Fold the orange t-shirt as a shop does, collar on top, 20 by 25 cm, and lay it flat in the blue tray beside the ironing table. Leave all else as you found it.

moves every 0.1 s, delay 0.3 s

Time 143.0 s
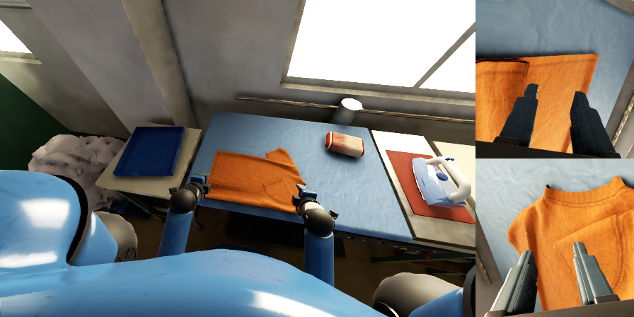C555 R568661323512572569488570429040e556650209 L467662337512572568512431571036e446648224 E510555

R497499532490500501500 L505500524490500501500
R496500532490500501500 L505500524490500501500
R496501533490500502500 L504501525489500502500
R496502533489500502500 L504502525489500502500
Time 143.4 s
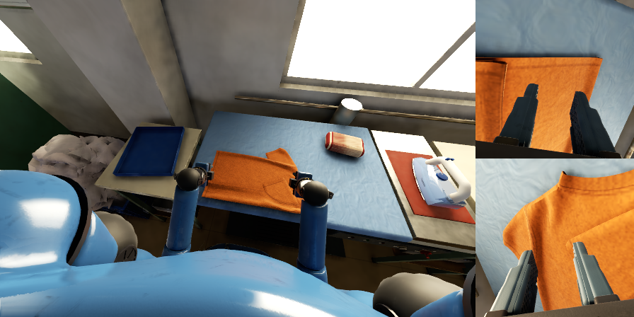C555 R566660336510581557487558420040e558653234 L469661347510582557514442580036e450653245 E510555

R496502533488500502500 L505502524489500502500
R495504533488500502500 L505504524489500502500
R495505533489500502500 L505505524488500502500
R495506532489500502500 L505505524489500502500
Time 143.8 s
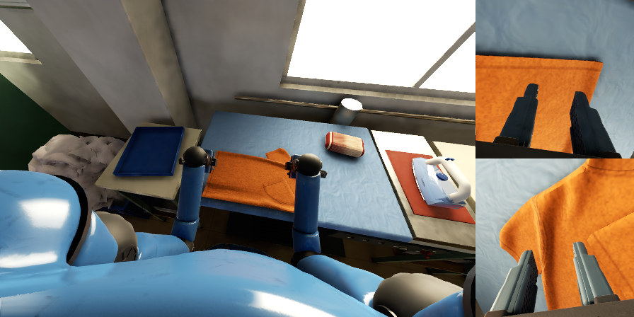C555 R564661351507590543485543411040e558650258 L471662358508590542515457589036e454652267 E510555

R495506531489500502500 L505505523490500502500
R495507530490500502500 L504507522489500502500
R495508528490500502500 L504507521490500502500
R495508526491500502500 L504506520491500502500
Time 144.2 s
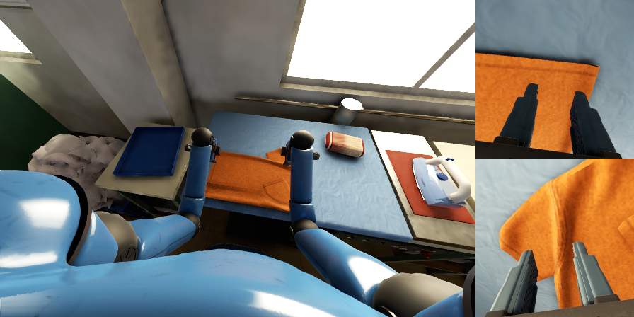C555 R562664366505596526484526405040e558642279 L473665369505596526516473595036e457647285 E510555

R495508525492500502500 L504506518491500501500
R496508523492500502500 L503507516492500501500
R497507521493500501500 L503506515493500501500
R497507519494500501500 L503505514494500501500
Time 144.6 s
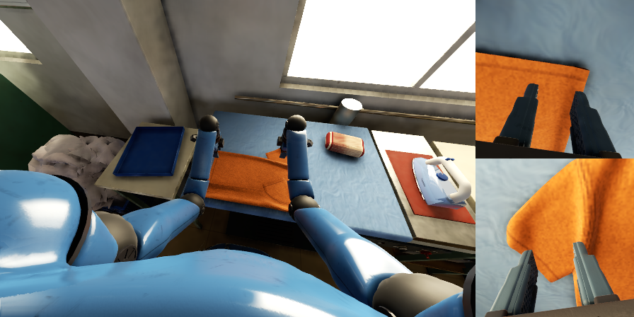C555 R560668378502599512484512402040e558631294 L475668378502599511517489598036e460641299 E510555

R497506515494500501500 L502505512495500501500
R498503508 L501503506497500501500
hold
hold
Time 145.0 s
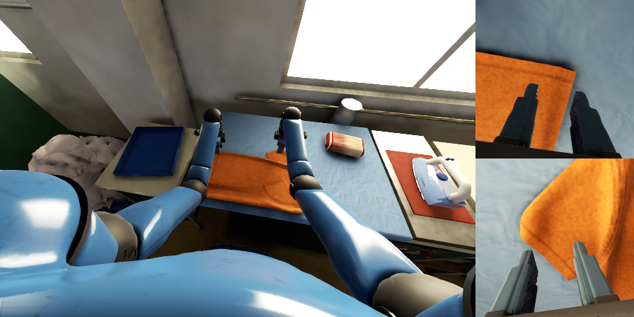C555 R558671386500600501483501401040e558618306 L476671384501600501517499599036e462634308 E510555

hold
hold
hold
R500503500 L500503501
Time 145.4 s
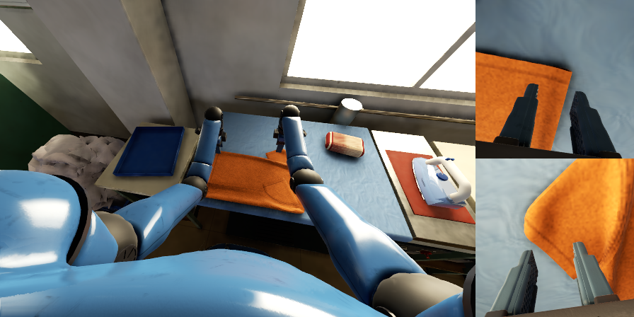C555 R558671387500600500483500401040e558618307 L476671384500600500517500599036e462634309 E510555

R500505500 L500505500
R501507499 L500507499
R501508499 L500508499
R501509500 L500509499
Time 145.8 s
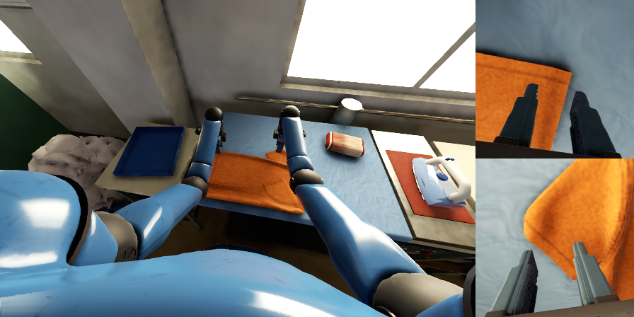C555 R558672387500600500483500401040e558618307 L476673384500600500517500599036e462634308 E510555

R501509500 L500509500
R501510500 L500510500
R501510499 L499510499
R501509499 L499509499
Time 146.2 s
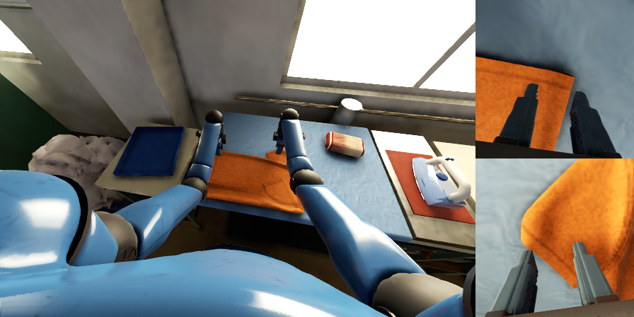C555 R559676387500600500483500401040e558618307 L476677384500600500517500599036e462635307 E510555

R501508499 L500508499
R500507499 L500507499
R500506500 L500506500
hold
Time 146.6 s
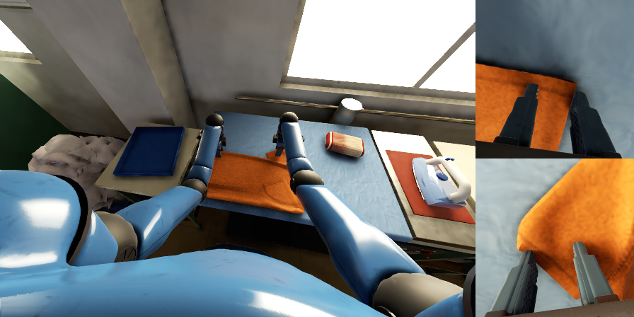C555 R559681387500600500483500401040e558618307 L476681384500600500517500599036e461635307 E510555

hold
hold
R500502500500500500490 L500502500500500500490
R500502500500500500490
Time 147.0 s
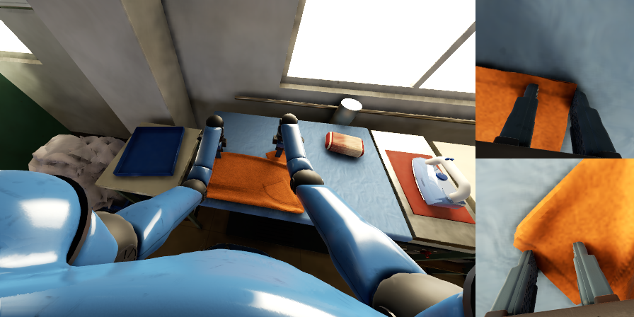C555 R559682387500600501483501401040e558618307 L476682384500600500517500599036e461635307 E510555

R500502500500500500490
R500502500500500500490 L500502501500500500497
R500502500499500500494 L500502501
hold
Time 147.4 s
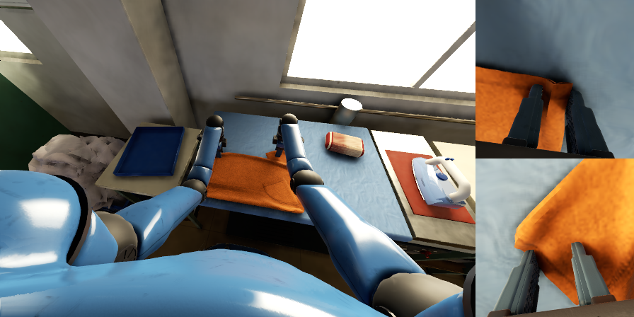C555 R559682387500600501483501401030e558618307 L476682384500600500517500599026e461635307 E510555

hold
hold
R500502500500500500490 L500502501501500500490
hold
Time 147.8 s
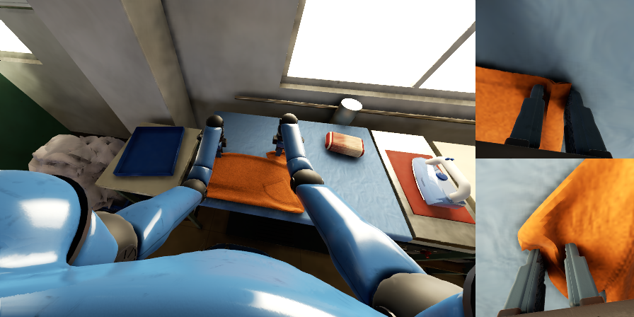C555 R559682387500600500483500401025e558618307 L476682384500600500517500599025e461635307 E510555

R500502500500500500497 L500502501500500499497
hold
hold
hold
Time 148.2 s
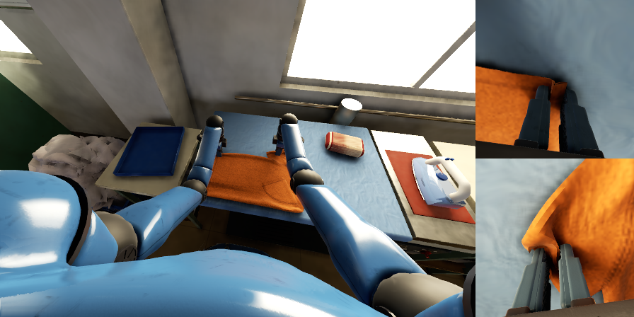C555 R559682387500600501483501401013e558618307 L476682384500600500517500599013e461635307 E510555

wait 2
R500502500500500500494 L500502501500500500493
R500502500500500500494 L500502501500500500493
R500502500499500500494 L500502501501500500493
hold
R500502500500500500495
hold
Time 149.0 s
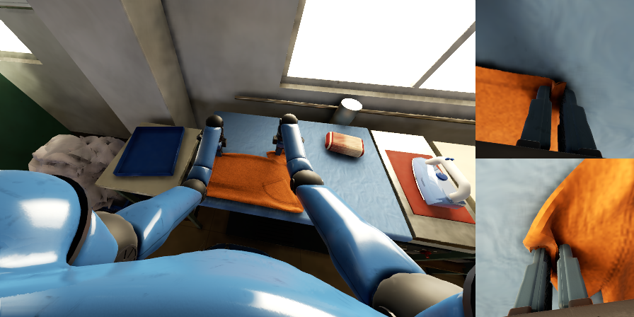C555 R559682387500600501483501401013e558618307 L476682384500600500517500599006e461635307 E510555

hold
hold
hold
hold
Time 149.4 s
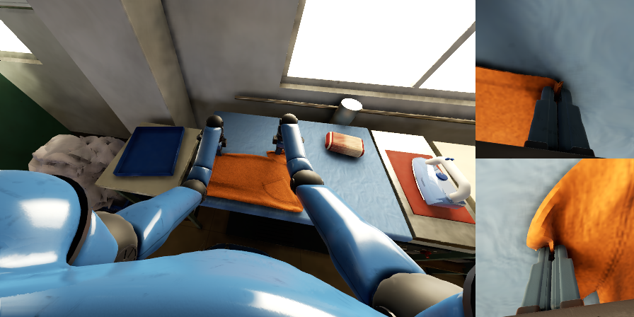C555 R559682387500600501484501401004e558618307 L476682384500600500517499599005e461636307 E510555

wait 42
R500496500 L500500500
R500491500 L500497500
R500486499 L500495500
R500483498 L500492499
R499482496502500500500 L500491498
R499482495503500500500 L499491498
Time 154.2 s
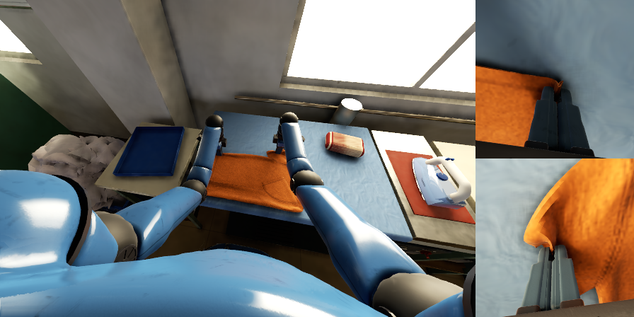C555 R559678386500600500484500401004e558619306 L476681384500600500517500599005e461636306 E510555

R499482494504500499500 L499491497
R499480493506500499500 L499491497
R498480490507500499500 L499491496502500500500
R498480489507500498500 L499490496504500500500
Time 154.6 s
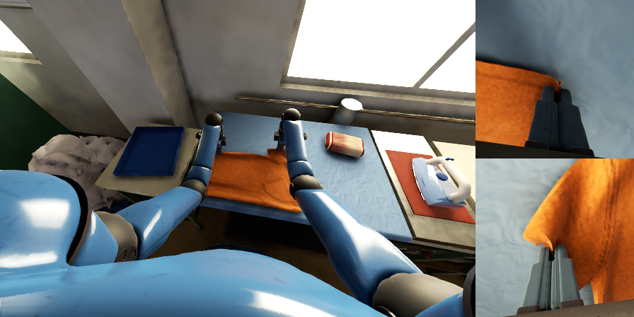C555 R559670385501600505484505401004e558623303 L475677383501600501517499599005e461636306 E510555

R498481486507500498500 L500491494504500499500
R498482484508500499500 L499491493505500499500
R497482483508500499500 L498492493505500499500
R496483481508500499500 L499492493505500499500
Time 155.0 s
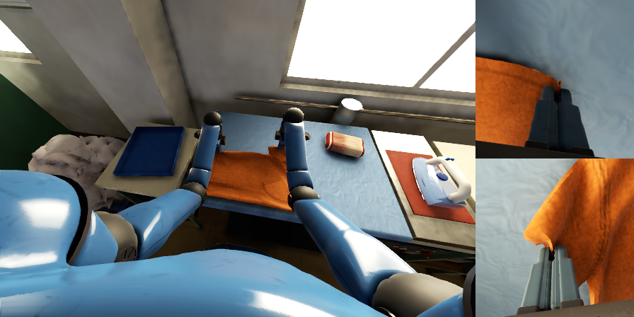C555 R558661380503599516484516403004e557631295 L475673381501600505517495598005e461638303 E510555

R496485479508500498500 L499492492505500499500
R497487478508500498500 L498493491506500499500
R496489476508500499500 L498494490506500499500
R496490475508500499500 L498496489505500499500
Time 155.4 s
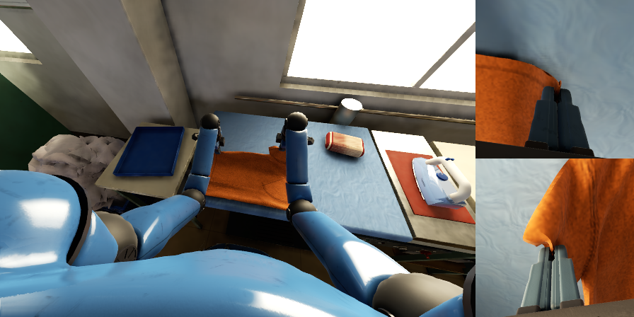C555 R556654371505596529484529406004e556638285 L475669378503599513516487598005e460641297 E510555

R496493474509500498500 L499497490505500499500
R496496474508500498500 L498497490506500499500
R495498474506500499500 L498498489506500499500
R495500474505500499500 L498500489506500499500
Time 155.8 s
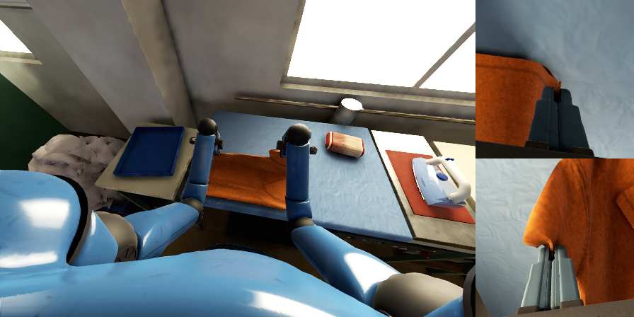C555 R555650362506592540485540410004e555643277 L474667374504598521516479596005e459644292 E510555

R496503474505500499500 L498501490505500499500
R496506475504500499500 L499501490505500499500
R496509476504500500500 L499503491506500499500
R496510477504500500500 L498504491506500500500
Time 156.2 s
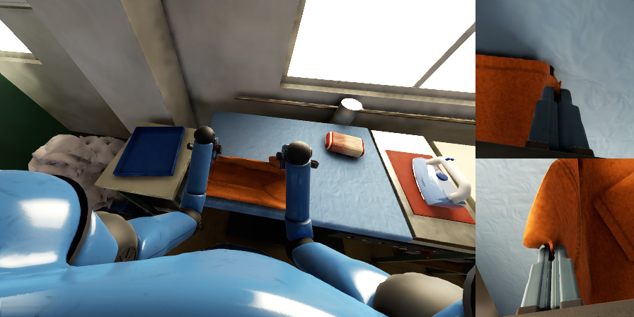C555 R553650348508587549486550415004e555650259 L473667369506595530516469594005e457649282 E510555

R496512478504500499500 L498504491505500500500
R497513481504500499500 L499505492505500499500
R497515483 L499506493505500499500
R497517484501500500500 L499506494505500499500
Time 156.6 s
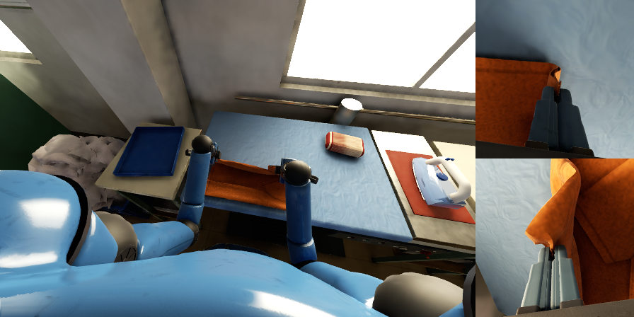C555 R551654338509583555486555418004e556653243 L472668365506592538515461591005e455651273 E510555

R498517486501500500500 L499507495505500499500
R498517488 L499507495505500499500
R498517490501500500500 L499507495505500499500
R499517492 L499507496504500499500
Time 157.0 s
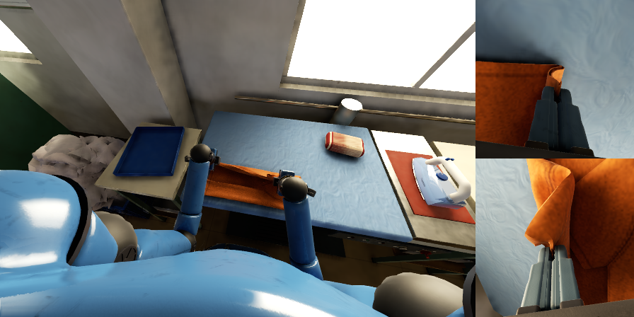C555 R550661331509582557486558419004e559653230 L472671362508589545515454588005e454653264 E510555

R499516494 L500506498504500499500
R499516495 L500506498504500500500
R499515496 L500506499504500500500
R500514497 L500506499503500499500
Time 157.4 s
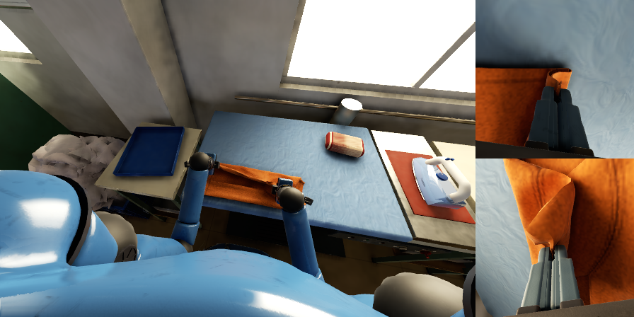C555 R549669328509581558486558420004e561653222 L472674361509585551514448584005e452653258 E510555

R500513498501500500500 L500505499503500499500
R500511499 L499505499503500500500
R500507500
hold
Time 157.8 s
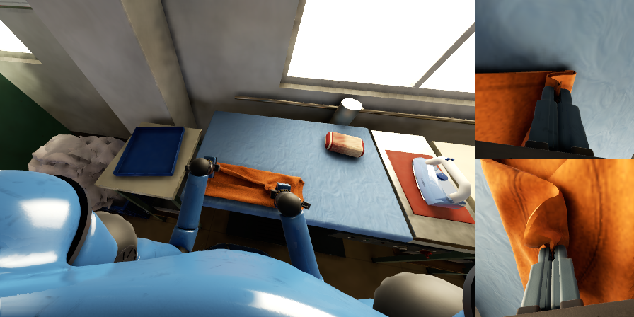C555 R549675326509581558486559420004e562652218 L472677360510583555514444581005e451653253 E510555

hold
R500499500
hold
R500496501 L500498501
R500492502 L501497502
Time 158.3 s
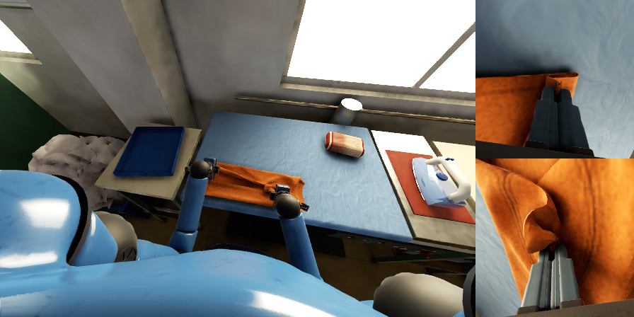C555 R549677326509581558486559420004e562652217 L472678360510582557514443581005e451653252 E510555

R501491504 L501497503
R501492505 L500497503
R501492505 L500497503
R501492506 L501498503
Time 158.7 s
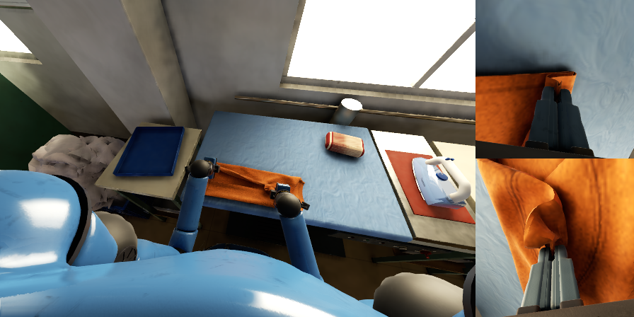C555 R549674327509581558486559420004e561652219 L472677361510582557514442581005e451653253 E510555

R501494507 L501499503
R501496508 L500499503
R502498509501500499500 L500499504501500499500
R502501510502500499500 L501500505502500499500
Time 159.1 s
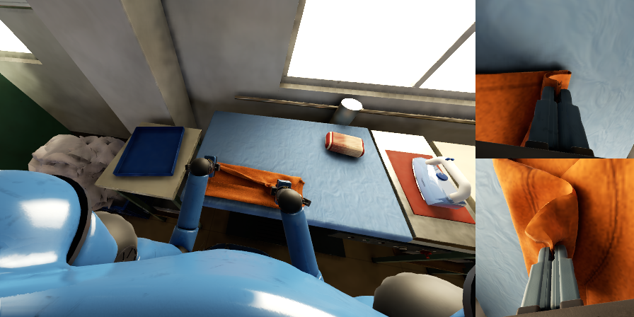C555 R550671330509581558487559420004e560653223 L472676362510582557514443581005e452653255 E510555

R501504509502500500500 L501501504502500500500
R501505507503500500500 L501502503503500500500
R501506504 L500502502503500499500
R500507500502500499500 L500502500503500499500
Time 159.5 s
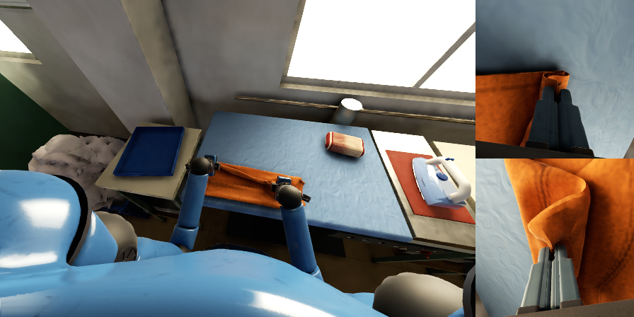C555 R550671334510579560487561422004e560653225 L472676364510581558513441580005e452653255 E510555

R499507498 L500503499503500500500
R499508497502500500500 L500503498502500500500
R500507496 L500502498502500500500
R500506496 L499502498
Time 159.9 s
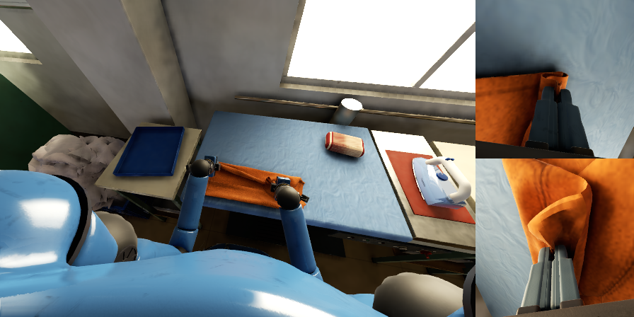C555 R550675335511578562487563423004e560653224 L472677364511578562513437577005e451653253 E510555

hold
R500501499
hold
hold
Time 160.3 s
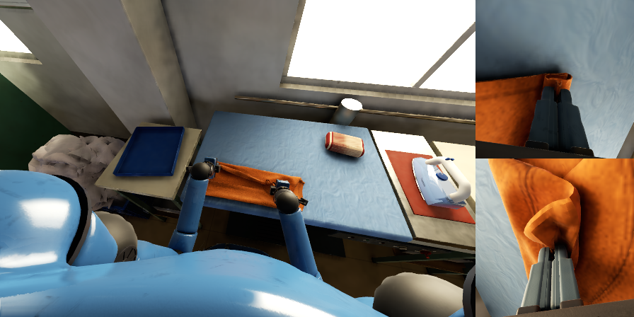C555 R550677334510577563487564424004e561652221 L472678364511577563513436576005e451653251 E510555

hold
R499500498501500500500 L500500499501500499500
R499500495 L500500498
R499499492501500499500 L499500496501500500500
R499499491501500499500 L499500496502500500500
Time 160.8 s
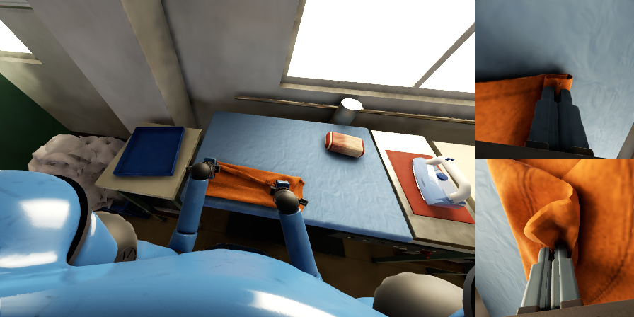C555 R550677333510576564487565425004e561652220 L472678364511576564513435575005e451653250 E510555

R498500491501500500500 L499500495
R498500492502500500500 L500500495501500500500
R499500492 L500500496501500500500
R499500494 L499500497501500500500
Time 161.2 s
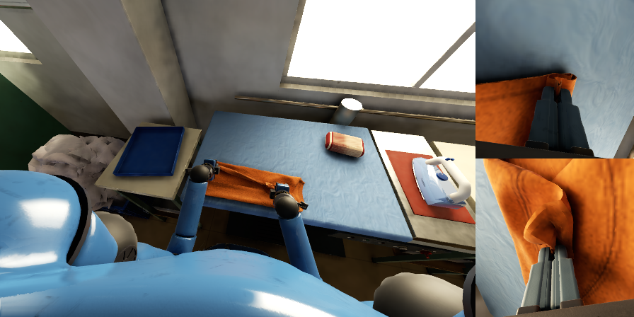C555 R550677329511575565488566426004e562651216 L472678362511575565512434574005e450653247 E510555

R499500497
R500500499
hold
hold
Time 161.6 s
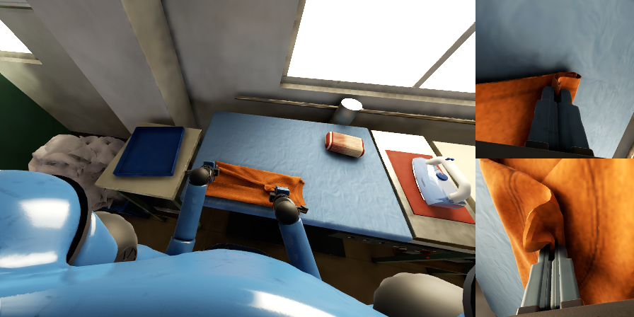C555 R549677327511574566488567427004e564651213 L472678360511574566512433573005e450653245 E510555

hold
hold
R500500500501500500518 L500500500500500500515
hold
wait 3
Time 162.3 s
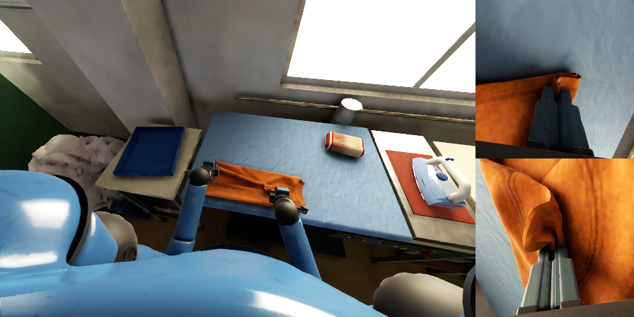C555 R549677327511574566488567427009e564650212 L472678360511574566512433573006e450653245 E510555

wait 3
R500499499 L500500498
R499499496 L499500494
R499499492501500500500 L499500491
R499498490 L498499488
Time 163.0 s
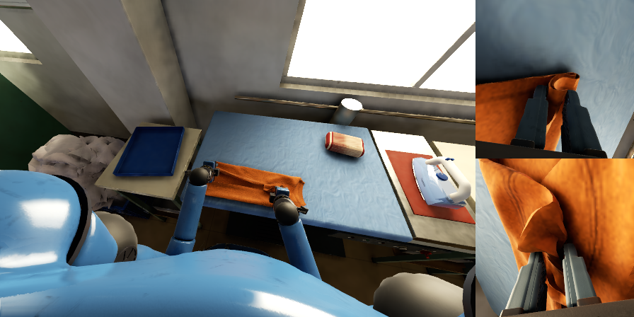C555 R549677327511574567488567427022e564650213 L472678361511574566512433573019e450653245 E510555

R498497489502500500500 L498498486
R498496489 L497497486
R498496488502500499500 L497497485
R498495488502500499500 L497495484
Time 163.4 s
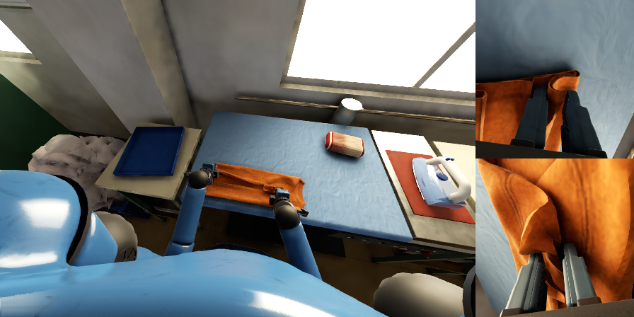C555 R549676323511573567488568428022e566649208 L471678356511574566512433573019e449652240 E510555

R498494487502500500500 L497493484
R498492488502500500500 L498492485
R498492488502500499500 L498491486
R498490490503500499500 L497489488
